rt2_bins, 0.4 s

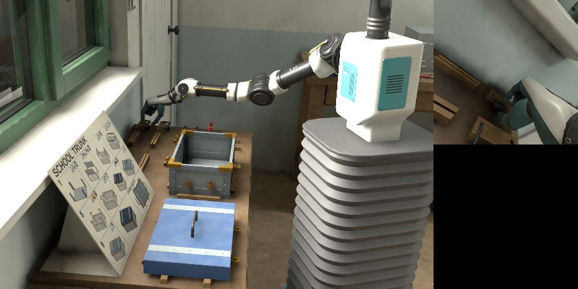R 584 -657 60, 31 -11 -94, 89 -32 33, 14, tips 15 27 124, 15 67 126, 6 44 74, -10 40 66, -22 39 60. Base. Camera 876 1268 765, -27 -88 -38, -96 28 4

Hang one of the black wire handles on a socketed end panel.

0 128 128 125 128 128 128 221 128 128 128 128 128 128 128 128 128 128 128 128 128 128 128 128 128 128
